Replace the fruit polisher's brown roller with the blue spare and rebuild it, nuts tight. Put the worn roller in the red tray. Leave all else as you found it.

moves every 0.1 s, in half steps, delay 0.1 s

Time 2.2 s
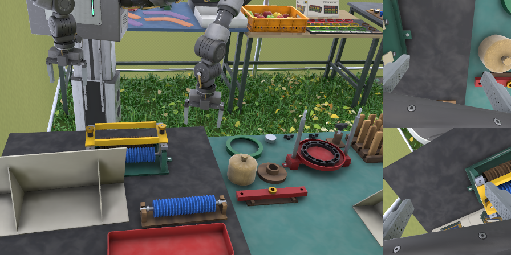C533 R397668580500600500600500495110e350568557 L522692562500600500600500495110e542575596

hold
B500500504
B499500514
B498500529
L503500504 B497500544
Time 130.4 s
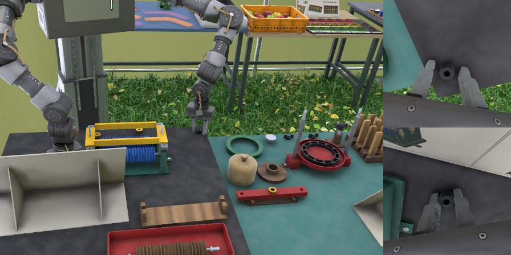C533 R405735525500600500423500436018e361622528 L523735612500600500406500534023e546621649

L500500500
hold
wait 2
R498492500 L500492500
R498480500 L497480496
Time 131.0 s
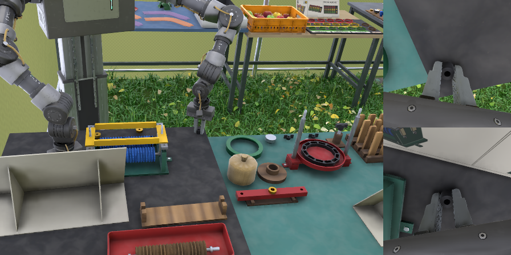C533 R405735525500600500424500436018e361621528 L523735612500600500406500534017e546620649

R500456500 L485456478500496500500
R502436502 L469436456500494500500
R505424507500502500500 L455426438500492500500
R508422511500504500500 L449428429502490500500
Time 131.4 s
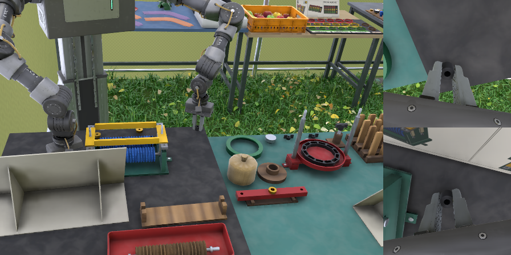C533 R405727526500600500424500436018e359616527 L520727608500600499405501531017e547617646

R510422517500506500500 L447432425502490500500
R516424524502508500500 L446434423500490500500
R521426531502510502500e514450496 L446436423500488500500e465462426
R526430539500512502500e522452499 L446436423500488500500e461458427
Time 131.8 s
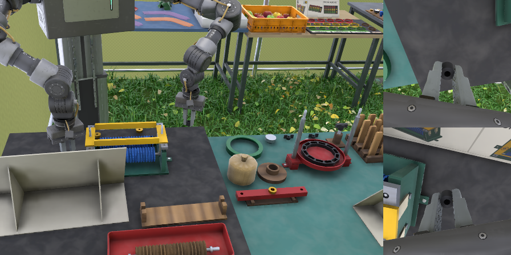C533 R408709530501600500420501439018e358603524 L508711591500600499403501524017e540608629

R531436544500512502500e527460502 L446438421500488500500
R533442548502514500500e531466504 L446440421500490500500
R535446549502516500500 L446440421500490500500
R536450551500518500500 L444442419500490500500
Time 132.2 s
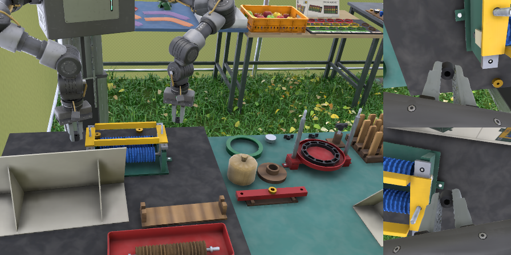C533 R414696539500600500415500447018e364595525 L496698576500600500401500516017e530601615

R534468552500516500500 L445456425500488500500
R531482546500514500500 L450470432500490500500e441478442
R520500529 L469492456e458482460
R508512511 L489508481e479492483
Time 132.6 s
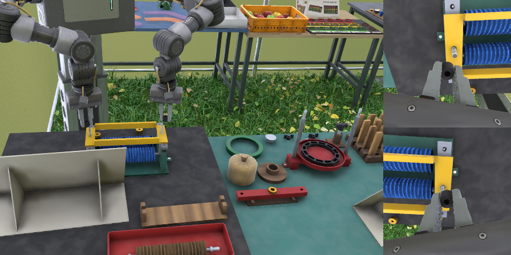C533 R421690548500600500410500457018e371594527 L485690561500600500400500509017e518596604

L500510498e497500496
Le502502502
R500500500
hold
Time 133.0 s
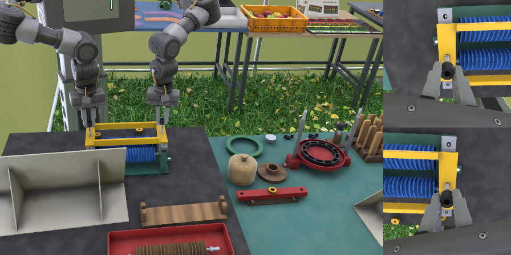C533 R421692548500600500410500457018e372595527 L485692560500600500400500509017e518596604

L500500500
R498502500 L500502500500498500500
R498504500500502500500 L502504500
R498508500 L502506500
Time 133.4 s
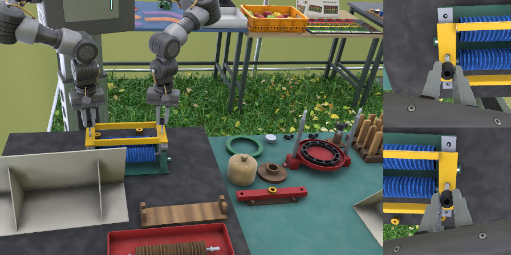C533 R421692548501600500410500457018e371595527 L485692560500600500400500508017e518596604

R500508500 L502508500
R500508500 L500508500
R500508500 L498508500
R500508500 L498508500
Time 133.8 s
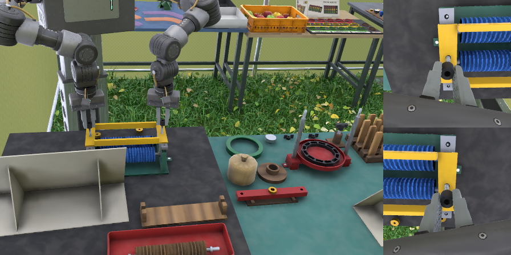C533 R421694548500600500409500458018e371597527 L486694560500600500400500508017e518598604

R500508500 L500508500
R500506500 L500506500
hold
hold
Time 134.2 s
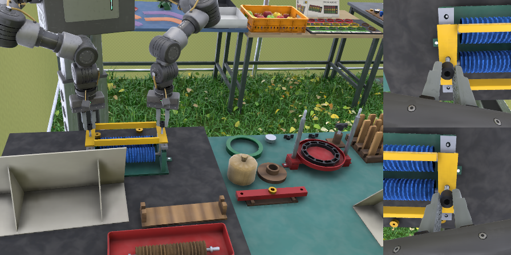C533 R421695548500600500409500458018e372598527 L485695560500600500400500508017e518599604

hold
R498512500 L500512500
R498524500 L500524500
R500532500 L500532500
R500530500 L500530500
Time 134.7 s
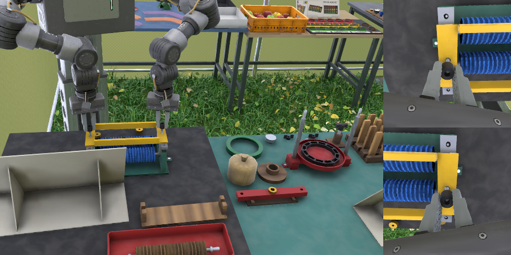C533 R421697548501600500409501458018e372600527 L485697560500600500400500508017e517600604

R500524500 L500524502
R500514500500500500520 L500514500500500500520
R500506500 L500506500
hold
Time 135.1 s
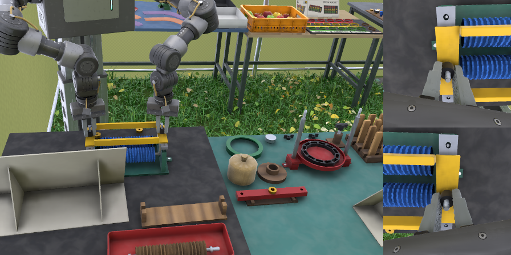C533 R421703548500600500409500458020e372603527 L485703560500600500400500508026e516604603

hold
hold
hold
R498478500 L500478502
